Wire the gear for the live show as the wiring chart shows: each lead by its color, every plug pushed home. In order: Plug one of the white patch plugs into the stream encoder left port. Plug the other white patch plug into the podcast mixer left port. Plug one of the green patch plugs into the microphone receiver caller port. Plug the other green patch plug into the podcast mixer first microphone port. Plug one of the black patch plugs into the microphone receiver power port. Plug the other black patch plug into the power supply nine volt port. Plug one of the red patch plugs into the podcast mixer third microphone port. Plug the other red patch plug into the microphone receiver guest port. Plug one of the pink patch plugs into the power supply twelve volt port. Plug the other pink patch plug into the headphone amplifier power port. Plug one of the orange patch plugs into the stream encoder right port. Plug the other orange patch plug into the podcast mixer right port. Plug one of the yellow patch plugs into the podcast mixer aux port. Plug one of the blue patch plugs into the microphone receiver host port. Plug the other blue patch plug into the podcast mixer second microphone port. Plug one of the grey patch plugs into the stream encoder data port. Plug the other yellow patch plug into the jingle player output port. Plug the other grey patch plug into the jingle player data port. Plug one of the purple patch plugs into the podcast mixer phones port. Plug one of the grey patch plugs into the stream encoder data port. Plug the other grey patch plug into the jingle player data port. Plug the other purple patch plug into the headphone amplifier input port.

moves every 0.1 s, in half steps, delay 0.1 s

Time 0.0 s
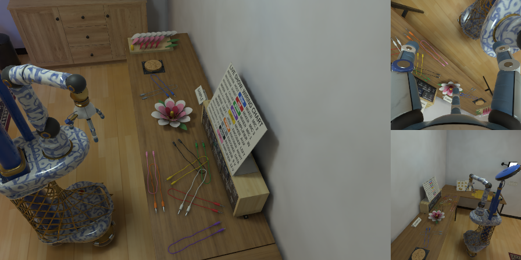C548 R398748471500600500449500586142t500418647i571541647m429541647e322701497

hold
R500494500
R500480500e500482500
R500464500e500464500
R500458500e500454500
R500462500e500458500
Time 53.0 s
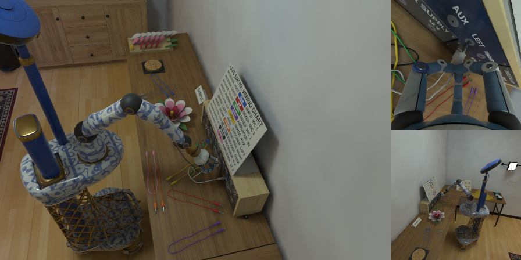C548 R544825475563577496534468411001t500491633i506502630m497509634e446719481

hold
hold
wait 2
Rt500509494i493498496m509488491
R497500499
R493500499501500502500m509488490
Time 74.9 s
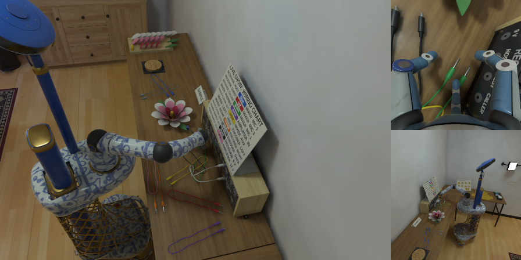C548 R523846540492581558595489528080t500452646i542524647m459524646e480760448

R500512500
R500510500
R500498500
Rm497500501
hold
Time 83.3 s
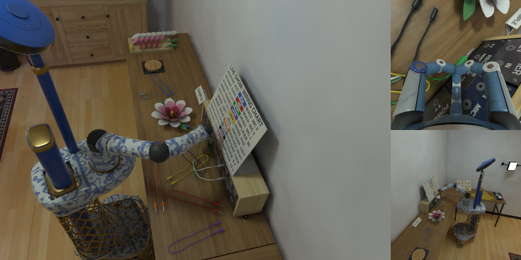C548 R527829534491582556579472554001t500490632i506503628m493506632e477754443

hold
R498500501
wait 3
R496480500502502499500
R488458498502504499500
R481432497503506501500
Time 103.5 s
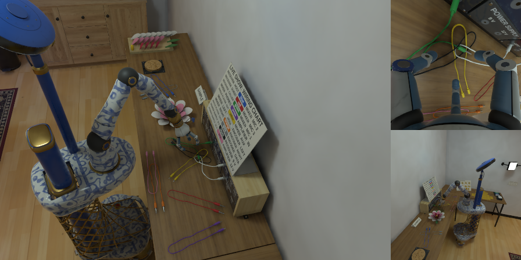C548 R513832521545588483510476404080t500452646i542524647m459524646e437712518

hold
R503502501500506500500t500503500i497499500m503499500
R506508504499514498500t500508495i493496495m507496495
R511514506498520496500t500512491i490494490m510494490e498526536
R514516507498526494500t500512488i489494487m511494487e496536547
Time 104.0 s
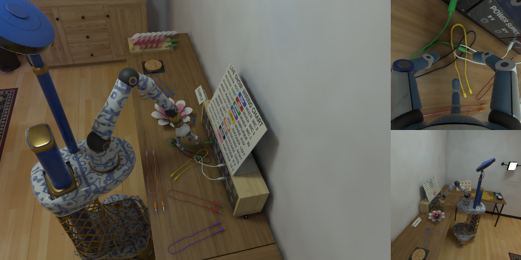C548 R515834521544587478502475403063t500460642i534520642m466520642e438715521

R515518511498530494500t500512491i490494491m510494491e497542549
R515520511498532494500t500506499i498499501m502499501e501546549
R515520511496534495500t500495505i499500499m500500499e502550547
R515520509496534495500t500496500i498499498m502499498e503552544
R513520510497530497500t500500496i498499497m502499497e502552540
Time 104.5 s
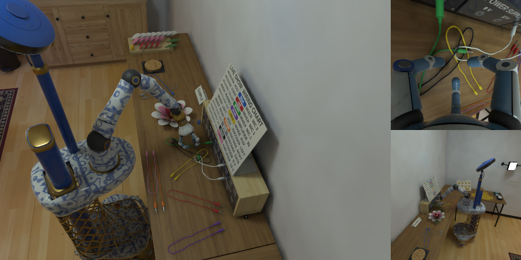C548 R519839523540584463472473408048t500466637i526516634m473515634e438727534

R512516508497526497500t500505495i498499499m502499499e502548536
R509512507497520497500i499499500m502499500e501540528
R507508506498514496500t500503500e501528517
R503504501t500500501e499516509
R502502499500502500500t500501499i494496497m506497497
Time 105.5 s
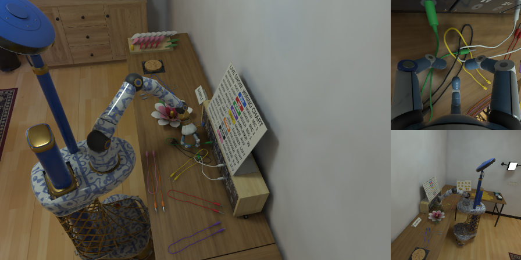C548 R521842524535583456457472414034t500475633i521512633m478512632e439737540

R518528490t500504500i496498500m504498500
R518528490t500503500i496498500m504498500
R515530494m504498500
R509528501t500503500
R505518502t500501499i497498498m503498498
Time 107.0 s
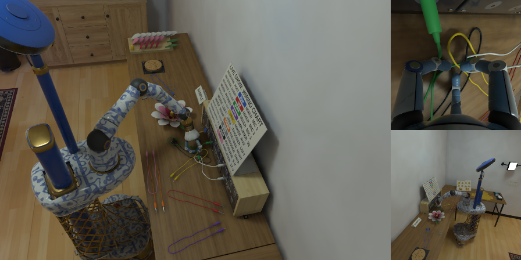C548 R526853523535583456457472414019t500482633i515508632m485509632e444746542

R500510500
R500510500
R500500500
Rt500499500m499499500
hold
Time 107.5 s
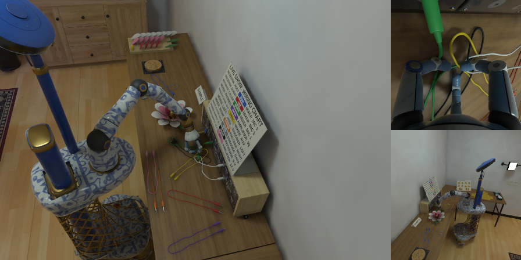C548 R526853523535583456457472414019t500482633i515508632m485509632e444747542

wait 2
Rm499500500
hold
Rt500502500i499499500m500499500
R499502498t500505500i496498500m504497500
R499506498t500505500
R500508500t500504500i496498500m504498500
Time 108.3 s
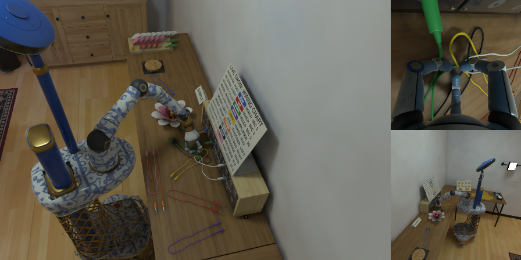C548 R526854523535583456457472414013t500486632i513507633m487507632e444747542

R500508500t500504500i496498500m504498500
Rt500504500i496498500m504497500e495512509
R499508498t500504500i496498500
Rt500504500i496497500m504496500
Rt500504501i496497500
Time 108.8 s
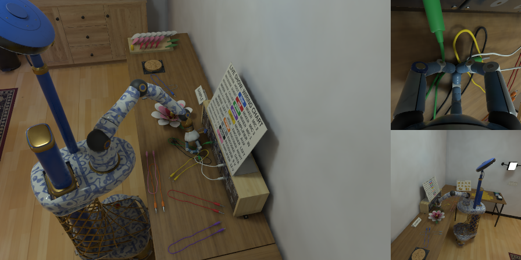C548 R525854523535583456457472414002t500491632i507504633m492506633e443748543

Rt500504501i495497500m504496500
Rt500505500i494497499m504496500
Rt500506499i494497498m505495499
Rt500507498m506495498
Rt500503498i495497496m503496497
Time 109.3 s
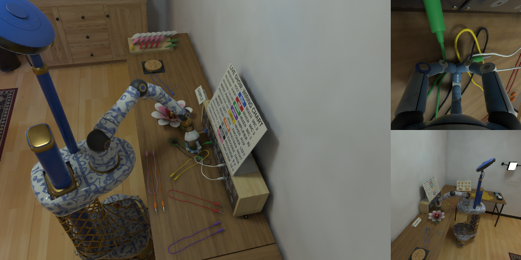C548 R526854523535583456457472414000t500494635i506504636m494505635e443748543

R498502496t500505496i491495493m506494494
R497494499t500507495i489493491m509493492
R493484503t500508494i488493490m510493491
R484480513497500499500i488493491
R474482526m510493492
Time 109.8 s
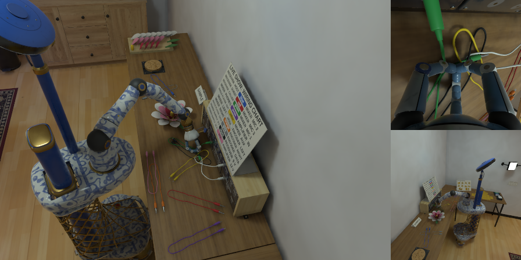C548 R524852524535582455457472414000t500494634i506503635m494505634e441746544

R468484533
R465484534
R466484534
R466484534e464494513
R466480532t500504498i495497496m504496497e459496515
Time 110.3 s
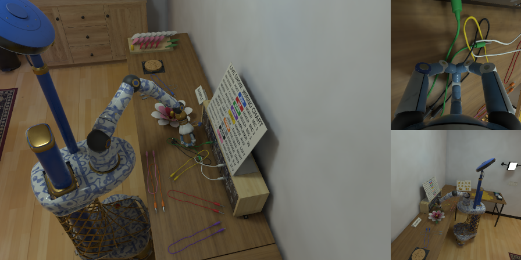C548 R515848533535582455457472414000t500494634i506503635m494504634e432744547

R465474530t500503498i496498496m503497497e457490512
R463464520e460478504
R463454511i496498496
R464446502t500503497i495498496m504496496
R465444499
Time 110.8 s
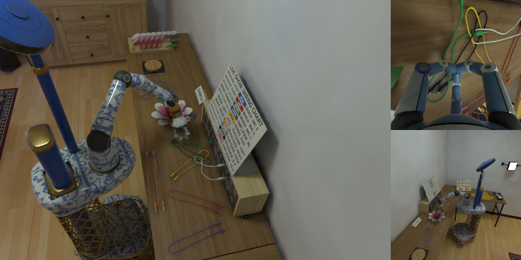C548 R506837538535582455457472414000t500494634i507504635m494505634e421736547

R471454499i495498496
R478464499
R487478499
hold
hold
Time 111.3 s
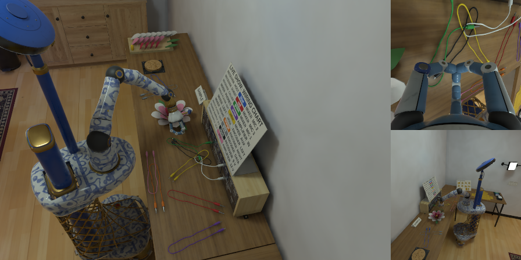C548 R501829538535582455457472414000t500493633i507504634m494504634e415730545

Rt500503498
hold
hold
R492502501500494500500t500501498i496499497m502497497
R484506503500486500500t500493499i504504498m495501498
R474510506500478500500t500482500i514510499m485507499
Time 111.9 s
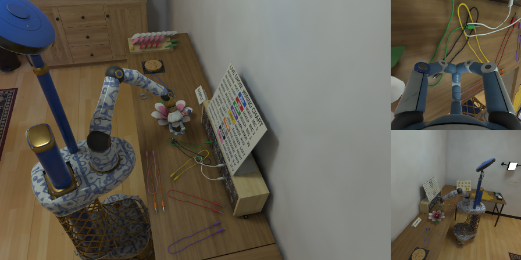C548 R499830538537582457461471412001t500491632i507504633m493504633e414730545

R466514508501474502500t500479500i518512499m481510499
R461514510501468502500i515508500m485508500
R458514509500466500500i508504500
R458516509502466499500i503501500m497502501
R458516509502464499500
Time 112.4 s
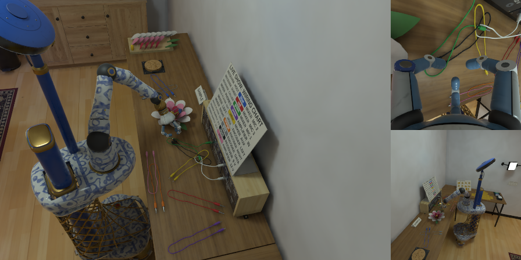C548 R488834541548582471490472405042t500470632i525515633m475514633e404725543

R458516509500464500500t500501500i500499500m500501500
R458516509500466500500m501500500
R458516509501466502500
R458516509501466502500t500501500
R460514508500468500500
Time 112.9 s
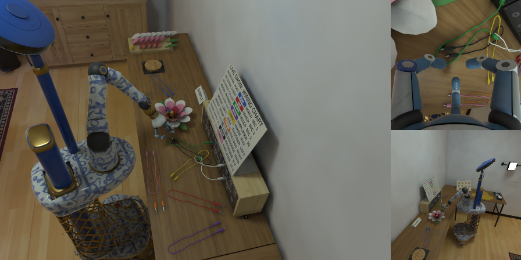C548 R478838544555583488521472406040t500472632i525514633m475514633e394723540

R466512508500472500500
R474510505500478500500
R482508503500484500500
hold
hold
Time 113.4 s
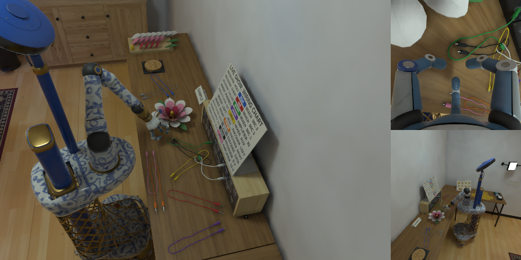C548 R472840545557582496534472410040t500472632i525514633m475514633e389723540

R500500500501500502500
hold
hold
R521492498500506500500
R543482493500514500500
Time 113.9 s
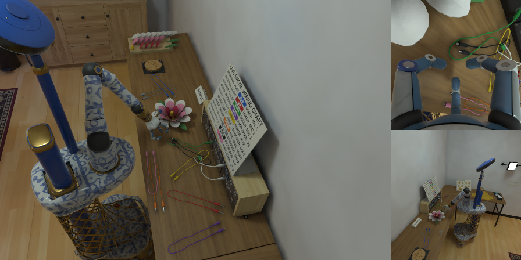C548 R475839545556583494532472409040t500472632i525514633m475514633e391723540

R567472489500522500500
R585466486499528498500
R600470484499528498500
R606480484500524500500e588504498
R607496481500514500500e595512499
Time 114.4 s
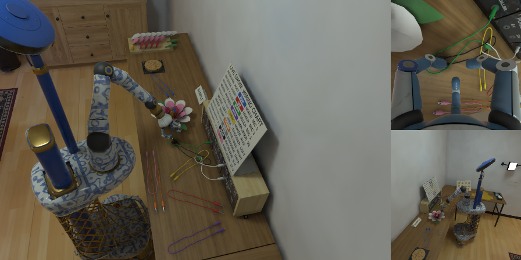C548 R496833541553583482513472405040t500472632i525514633m475514633e409721539

R608512478e595522499
R602520479e588526498
R590518482e579526493
R570514486e562520492
R548510491e540514492
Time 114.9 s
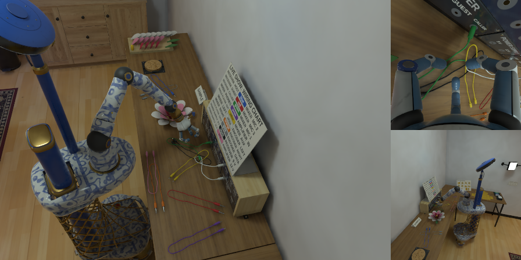C548 R521837536553583481510471405040t500472632i525514633m475514633e431727538

R524504496e520508496
Re506502498
hold
hold
R502500499500492500500t500502500i498498500m503499500
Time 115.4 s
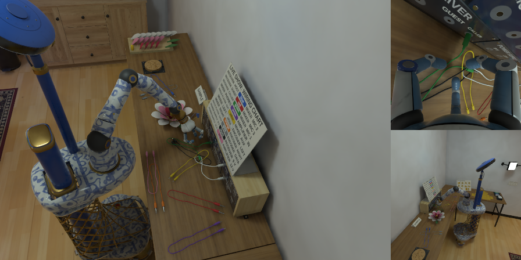C548 R524838536553583482511472405040t500472632i525514633m475514633e433728537

R504502498500484500500i498498499m503499499
R505504496500474500500t500504499i495497498m505497498
R506504498502468499500t500499500i499500500m501499500
R507504497502464499500t500501499i497499499m503498499
R507504497500462500500t500500501i500500501m499501501
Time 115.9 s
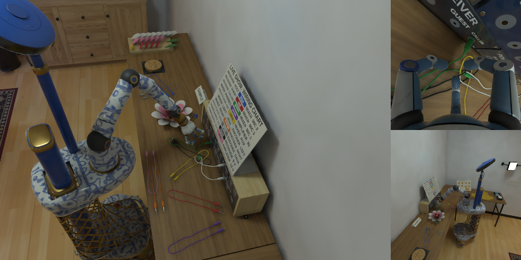C548 R525839535556582494532472410033t500474632i521512632m479512632e437725533

R509504496500460500500t500501500i498499500m502499500
R508504494500460500500t500500501i501500501m499501501
R509504496502462499500
R508506494502462499500
R509504496500460500500e542490450
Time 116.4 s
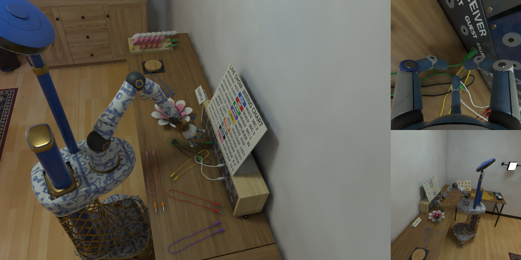C548 R528840535555582514562471427033t500475633i521512632m479512632e446722522

R508504494501460502500m499500500e542492445
R507504495501462502500e541494444
R507506495500466500500e540500446
R507514495500472500500e537508459
R507522495503478501500e531516476
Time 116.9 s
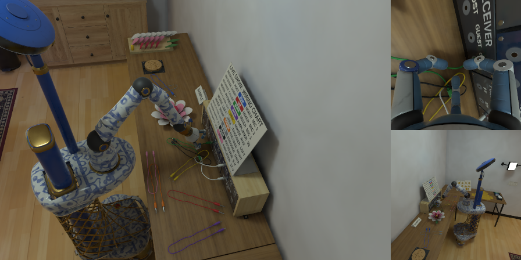C548 R529842535548582530582471450034t500475633i521512632m478512632e456721510

R506528498e524522494
R504532498
R502532499500500500500
R502528499
R501516497
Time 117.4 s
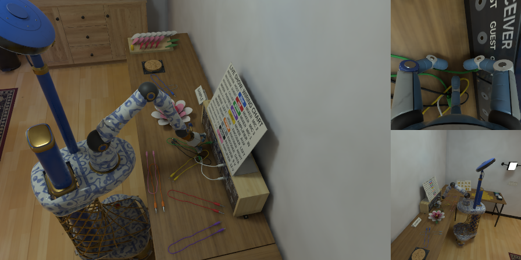C548 R530850534546582533584472454034t500475633i521512632m478512632e461727511

hold
R500500500
hold
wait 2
R500502500
R500506500
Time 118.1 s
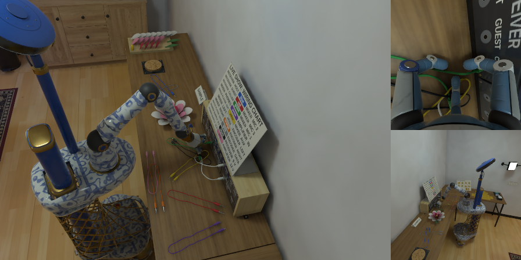C548 R530851534546582533584472454034t500475633i521512632m478512632e461728512

R500508500
R500508500
R500508500
R500510500
R500510500
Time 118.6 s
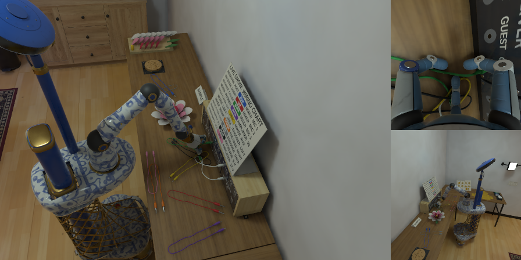C548 R530854534546582533584472454033t500475633i521512632m479512632e462730513

R500510500
R500500500
Rm499500501
hold
hold
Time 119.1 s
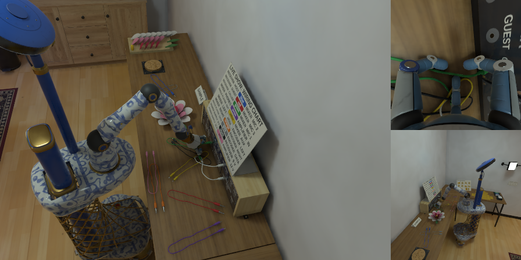C548 R530854534546582533584471454033t500475633i521512632m479513632e462730513

hold
Rm499500501
Rt500502500i499500500m500499501
Rt500505500i496498500m504497500
Rt500505500
Rt500504500i496498500m504497500
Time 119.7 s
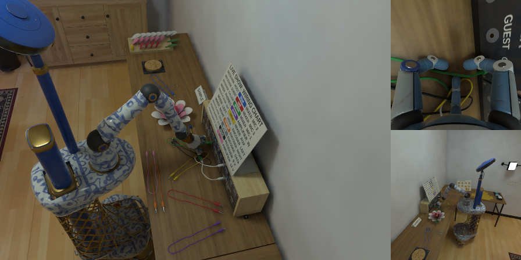C548 R530854534546582533584471454028t500478633i519511632m481512633e462730513

Rt500503500i496498500m504497500
Rt500503500i496498500m504497500
Rt500504500i496498500m504497500
Rt500504500i496498500m504497500
Rt500504500i496497500m504497500
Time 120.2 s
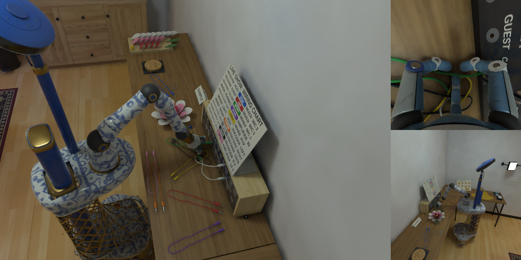C548 R530854534546582533584471454016t500484633i514508633m486508633e462730513

Rt500504500i496497500m505497500
Rt500505500i496497500m505497500
Rt500505500i496498500m505497500
Rt500505500i495498500m505497500
Rt500505500i495498500m505497499
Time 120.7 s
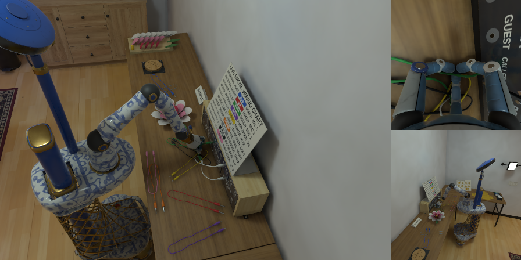C548 R530854534546582533584472454001t500491633i508504633m493504634e462730513

Rt500505500i495497500m505497499
Rt500506499i494497499m506496498
Rt500507498i494496498
Rt500504497i495497496m505497496
Rt500506495i493496494m507495494
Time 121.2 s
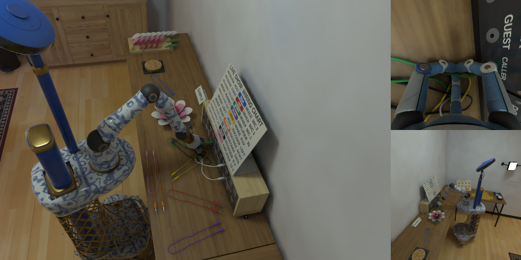C548 R530854534546582533584472454000t500494635i507504635m494504636e462730513

hold
Rt500506496i493496495
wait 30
R500502500
hold
R500502500
R500502500
hold
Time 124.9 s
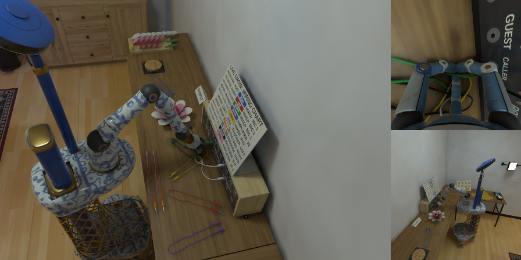C548 R530854534546582533584471454000t500494635i507504635m494504635e462731513

hold
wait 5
R500498500
R498492501
R497486499
R495480498
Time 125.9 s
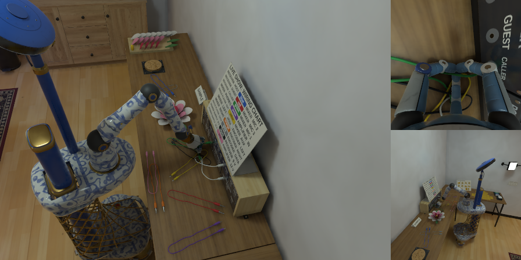C548 R530853534546582533584471454000t500494635i507504635m494504635e462729513

R491478499
R486478502
R477480503
R473482503
R473482503
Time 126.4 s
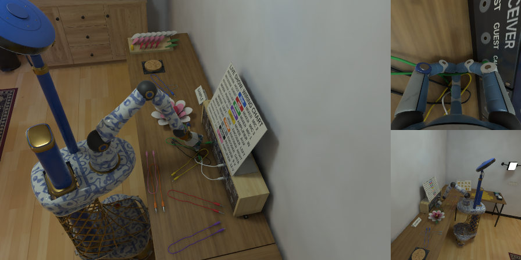C548 R525847535546582533584471454000t500494635i507504635m494504636e457724512

R475482502
R475484502
R484488503
hold
hold
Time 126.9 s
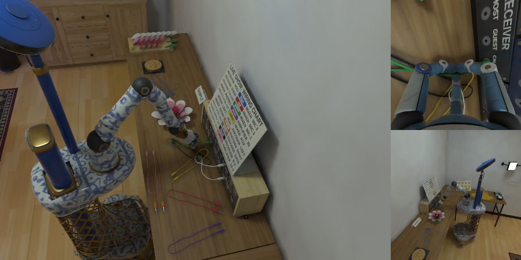C548 R521844535546582533584471454000t500494635i507504635m494504636e453720512

hold
hold
R490484506500502500500
R480470515500504500500
R474460520500506500500
R474458522501506502500
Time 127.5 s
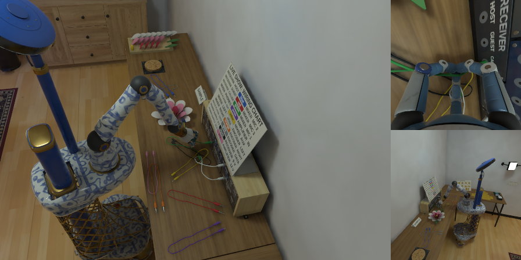C548 R518840537547582532583471452000t500494635i507504635m494504636e449716512

R474456522499506503500
R474456522498506501500
R473452522498506501500
R474448522499506503500
R478442520499506503500
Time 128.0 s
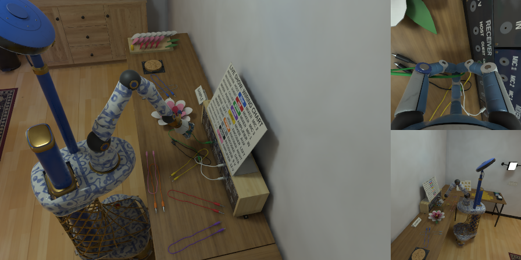C548 R511828543548583529581472448000t500494635i507504635m494504636e438707508

R482438519497506503500
R483434520498506505500
R487432516498506505500
R487428516496506506500
R486430519496506506500e485482454
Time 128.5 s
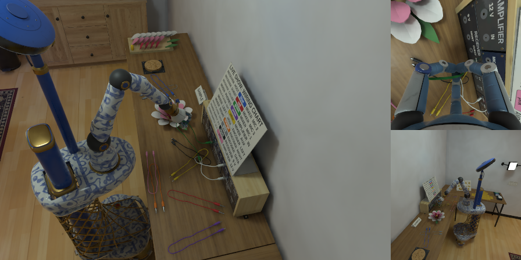C548 R507811547546585525578474444000t500494635i507504635m494504636e432699496

R487430516498506505500
R489430511498506505500
R489426509498506505500
R487420505498506505500m509494493
R487418499497506503500
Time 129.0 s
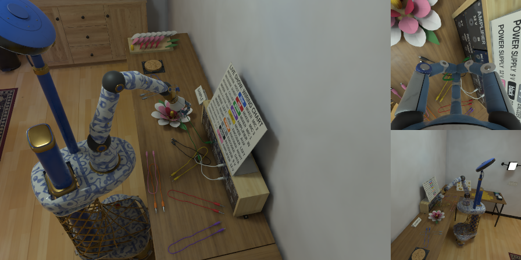C548 R504794550543588521577476440000t500495634i506505635m493505637e425696488

R494426492497506503500
R500430489499506503500
R499426487499506503500
R496426486499506503500t500502498i497497498m504497496
R497430488500504504500
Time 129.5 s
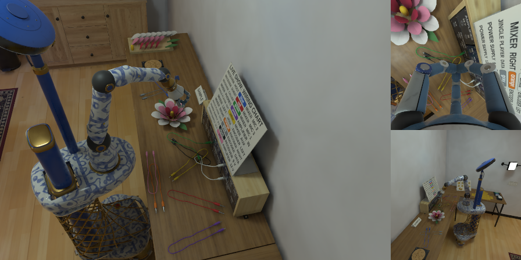C548 R503773548542589517574477437000t500495634i506505635m493505637e418693484

R499428487499504503500t500501498i497498497
R499430487499506503500t500502498i497498497m505497496
R498442490499506503500m505497495
R499456492t500503498i496497497m506497495
R500476496m506497495
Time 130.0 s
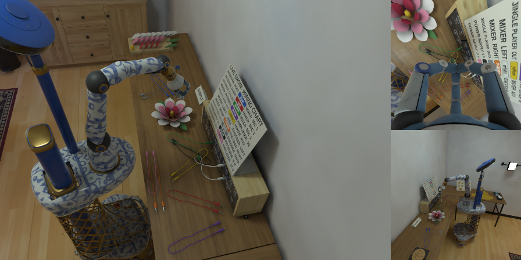C548 R502756545541590515572479434000t500494634i506505634m493504636e414692483

Ri495497496
hold
R500500500m506497495
R500502500t500503498i496498497
R501518497500494500500t500496499i501501498m500500497
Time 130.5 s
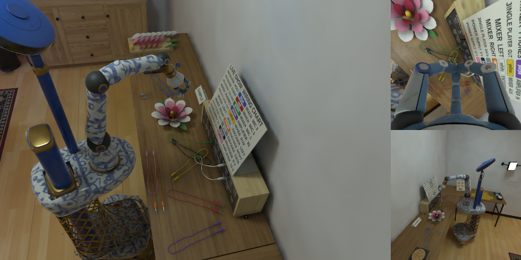C548 R502755545541590515572479434000t500494633i506505634m493504635e414692483

R504538494499486498500t500485501i512507499m490506498
R507564491500476496500t500480499i518510499m483510498
R508582488504468494500t500482500i516509500
R507594486504464494500m490506500
R508600484504464494500t500496500
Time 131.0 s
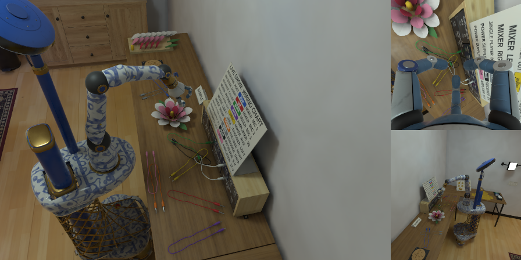C548 R503772543540588525584476451038t500472633i523514632m477513633e415692482

R508604484504462494500
R508602484507462495500i501500500
R508602484507462495500t500501500i500499500e570516481
R510602483505462496500m500499500
R510604483507462495500
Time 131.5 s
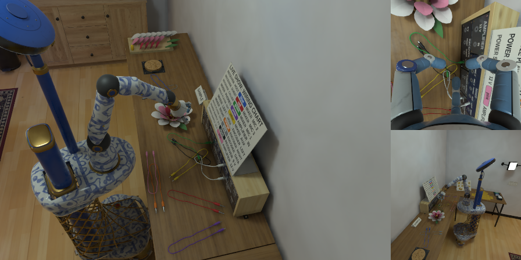C548 R506802538531585542595473484040t500472633i524514633m476514633e430696478

R509604485507464497500
R510602492507470497500
R509604501506480498500
R508600510502490499500
R505594513
